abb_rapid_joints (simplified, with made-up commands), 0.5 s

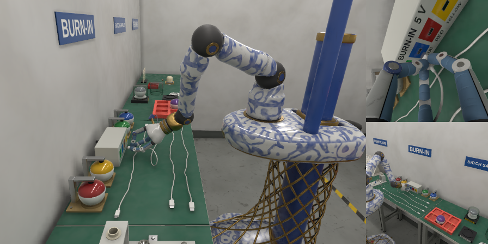R joints -33 63 -29 126 0 -57 -149, 593 21 52, 83 -1 -56, -56 0 -83, 5, tips 0 -5 142, 14 2 145, -13 1 146. Torso joints 581. Base. Camera 441 946 535, -5 -93 -37, -100 4 4
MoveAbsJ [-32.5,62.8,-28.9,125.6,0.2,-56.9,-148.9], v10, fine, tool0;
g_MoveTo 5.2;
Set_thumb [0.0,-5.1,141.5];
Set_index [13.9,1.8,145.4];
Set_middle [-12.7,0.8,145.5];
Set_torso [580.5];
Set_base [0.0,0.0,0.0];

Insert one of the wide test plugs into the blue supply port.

MoveAbsJ [-31.8,62.8,-29.5,123.0,-2.6,-54.5,-148.8], v30, fine, tool0;
g_MoveTo 0.0;
Set_thumb [0.0,-3.1,141.4];
Set_index [-3.1,-2.2,137.5];
Set_middle [4.2,-2.6,137.3];
Set_base [0.0,0.1,0.0];
